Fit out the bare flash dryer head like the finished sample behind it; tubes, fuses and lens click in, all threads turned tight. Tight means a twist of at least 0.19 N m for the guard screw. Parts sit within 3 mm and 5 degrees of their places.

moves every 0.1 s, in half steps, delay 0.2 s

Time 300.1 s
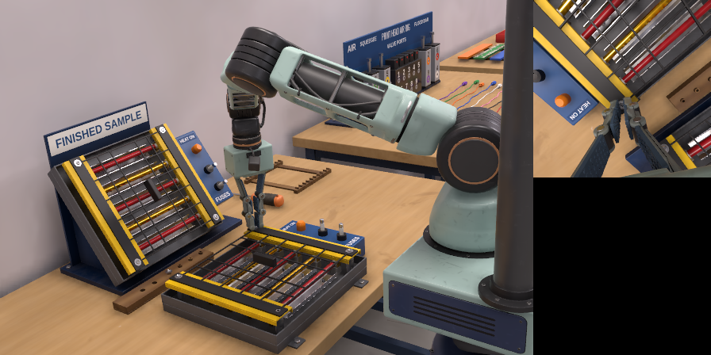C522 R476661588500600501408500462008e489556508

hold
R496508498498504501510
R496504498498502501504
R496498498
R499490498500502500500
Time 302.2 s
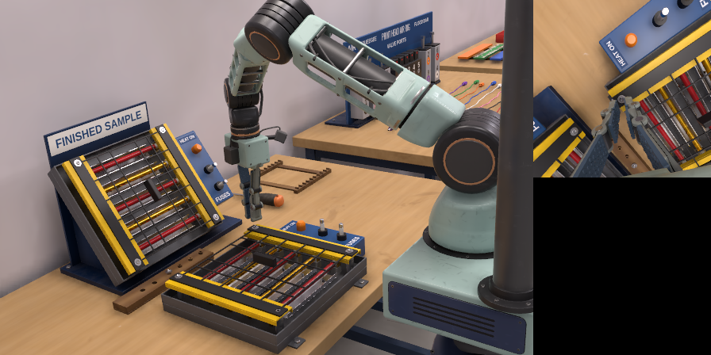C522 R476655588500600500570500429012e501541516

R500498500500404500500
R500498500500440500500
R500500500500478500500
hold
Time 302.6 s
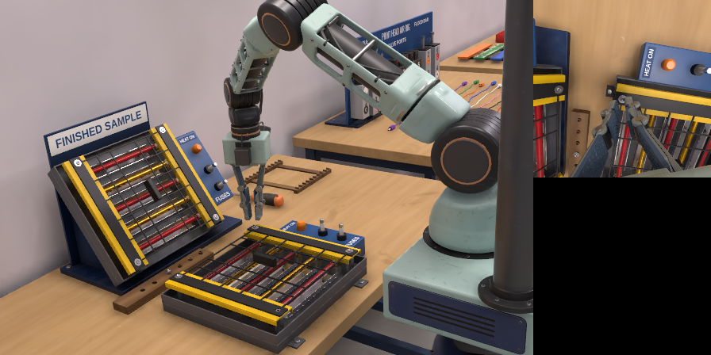C522 R476655588500600500600500493012e506538519

hold
R484496493500492500500e490504492
R464492484500482500500
R448496476500474500500
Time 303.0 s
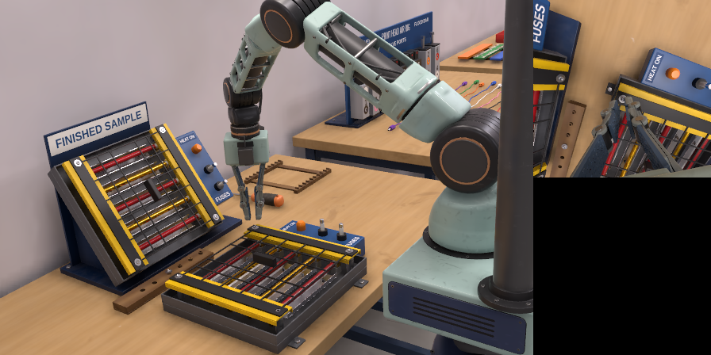C522 R476655588500600500600500498012e505538519

R440502471500468500500
R436506469500466500500
R436508469500466500500
R440512467500466500500
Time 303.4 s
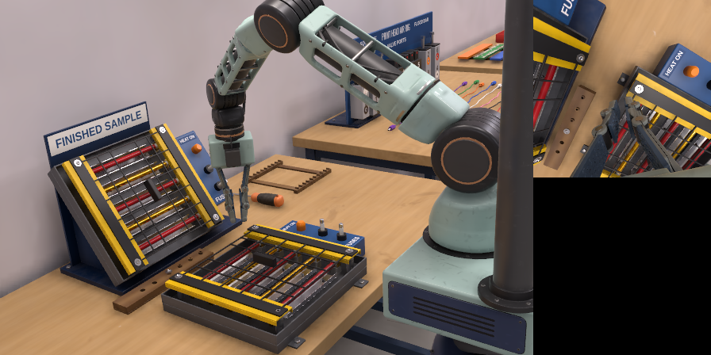C522 R464655582500600500598500519012e502540516

R440516464500464500500
R443518465500466500500
R444520466501466502500
R441520466501464502500
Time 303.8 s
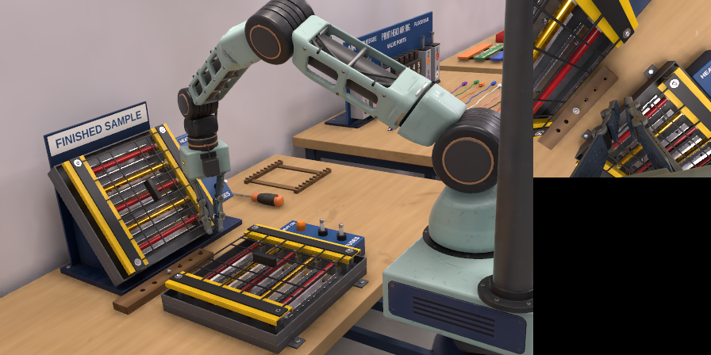C522 R451658575501600500590499544012e498545514

R439518465500466500500
R434516465498466501500
R436512469498468501500
R449510478501474502500
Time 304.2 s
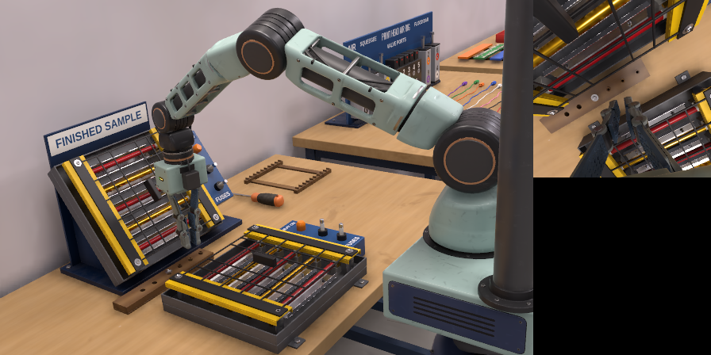C522 R437662567501600500575499566012e493552513

R466510486501484502500
R484508493500492500500
hold
R500500500
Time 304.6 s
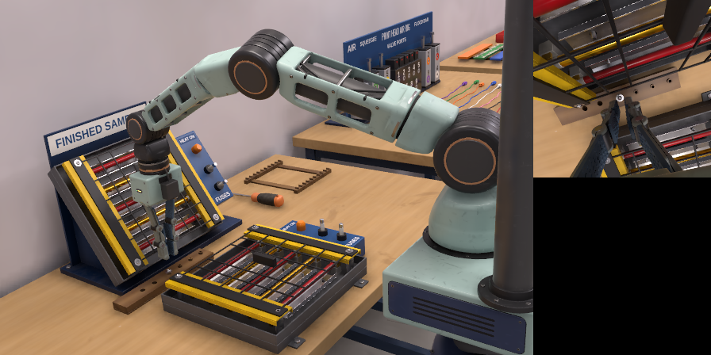C522 R428664563500600500563500578012e490558513

hold
R500504500
R500524500
R502542499
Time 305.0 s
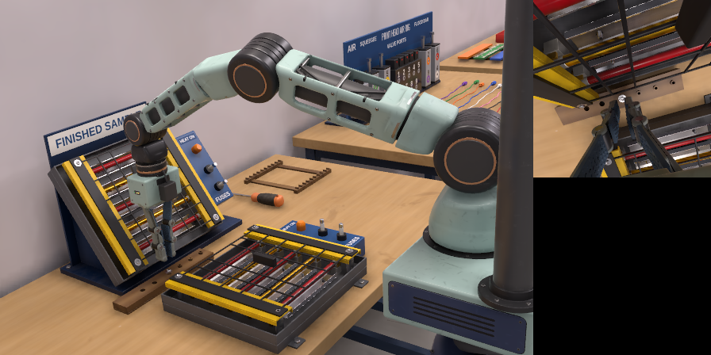C522 R427664563501600500562500578012e490558513

R500542500
R500528500499500503500
R500514500
hold
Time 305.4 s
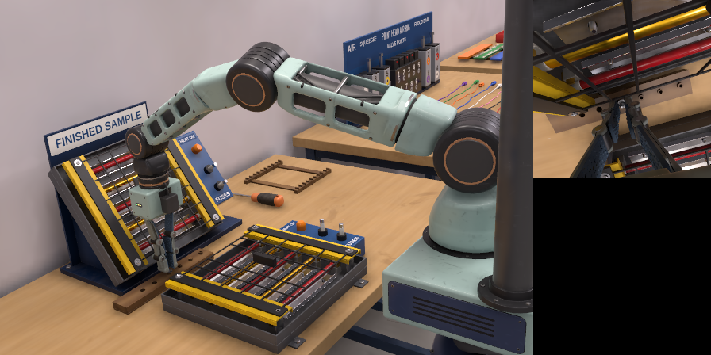C522 R428672563500600500563500578012e489563514

hold
R500502500500500500494
R500504500500500500494
R500504500500500500494
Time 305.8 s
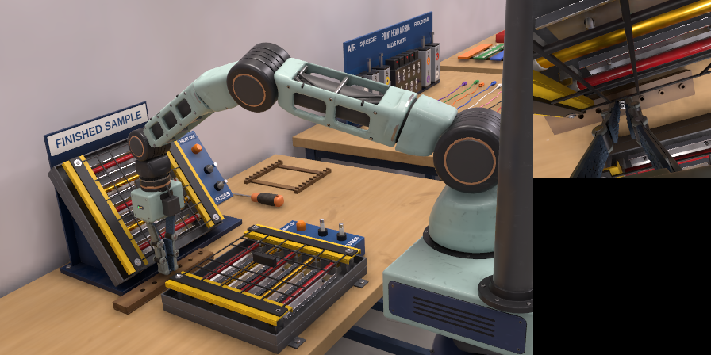C522 R428673563500600500563500578012e490562514

hold
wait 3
R500486500
R500466500
R499440498
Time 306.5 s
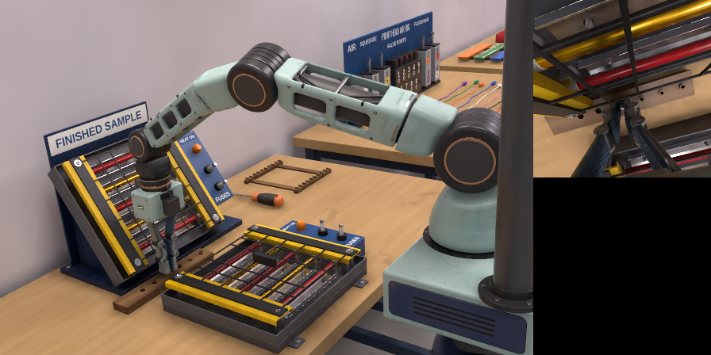C522 R428673563500600500563500578008e490562514

R502426496e508458483
R519428488
R537442480
R542464477
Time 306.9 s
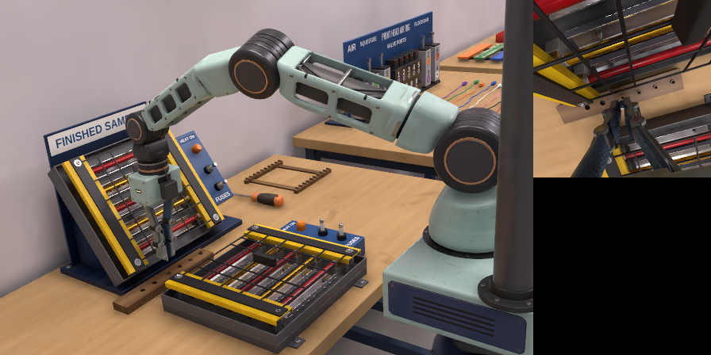C522 R428659562499600500562501578008e492552511

R534488479
R519502488
hold
hold
